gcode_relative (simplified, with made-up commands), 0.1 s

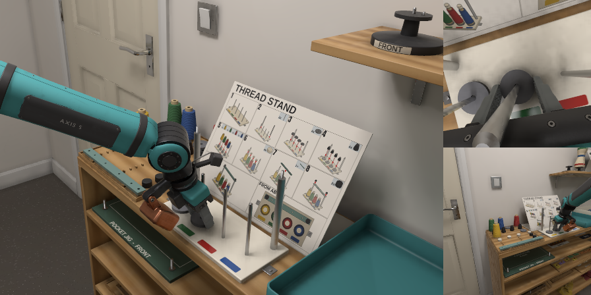R 494 -382 30, 35 -14 -93, -35 -94 1, 52. Camera -222 -841 648, 77 44 -46, 52 -86 4

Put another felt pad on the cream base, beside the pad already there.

G91 G1 X0.0 Y0.0 Z0.0 A0.0 B0.0 C0.0 S47.6
